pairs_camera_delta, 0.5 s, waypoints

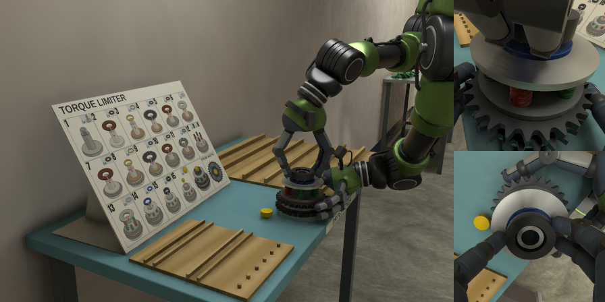R 160 40 917, 1 96 28, 99 -6 15, 45, tips 0 -31 146, 12 30 147, -12 32 147. L 165 108 939, -85 37 -37, -48 -24 85, 103, tips 0 60 145, 12 -61 146, -12 -60 146. Base. Camera 392, 0 -96 -28

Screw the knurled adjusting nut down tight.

R: position x=+0 y=+0 z=+1 rotation rx=+0.3 ry=+64.9 rz=+18.9 grip=-18 thumb thumb_x=+0 thumb_y=+16 thumb_z=-4 index index_x=+0 index_y=-13 index_z=-3 middle middle_x=+0 middle_y=-12 middle_z=-2 | L: position x=+0 y=+0 z=+1 grip=-16 thumb thumb_x=+0 thumb_y=-15 thumb_z=+2 index index_x=+0 index_y=+13 index_z=+2 middle middle_x=+0 middle_y=+13 middle_z=+2 | base forward=+0 left=+0 turn_left=+0.0
